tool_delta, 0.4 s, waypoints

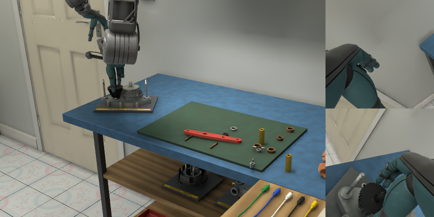R -222 582 1688, 1 100 1, 9 -1 100, 62, tips 15 8 125, 24 85 126, 6 85 125, -10 43 55. L -322 461 2059, 0 100 1, -70 1 -72, 96, tips 15 12 123, 21 -106 124, 4 -106 125, -13 -107 122. Base. Camera 1473, -2 38 92, 100 5 0

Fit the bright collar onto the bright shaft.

R500500500500500500511t500494500i500506500m500506500r500498510 B500500500
